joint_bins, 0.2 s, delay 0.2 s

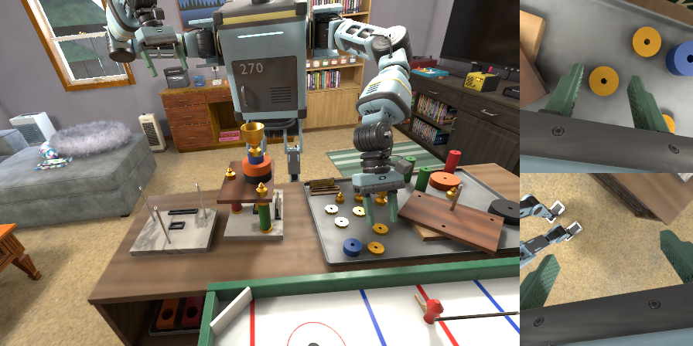R joints 110 66 -67 123 110 -98 -1, 361 -266 1200, 13 22 -97, 88 -47 1, 110. L joints 96 34 -123 62 73 -37 -118, 652 356 845, 46 13 -88, 26 -97 0, 49. Torso joints 498. Base. Camera 1165 165 1301, -84 -18 -52, -15 98 -10

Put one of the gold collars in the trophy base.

128 128 128 128 128 128 128 255 127 128 128 127 128 129 128 115 128 128 128 128
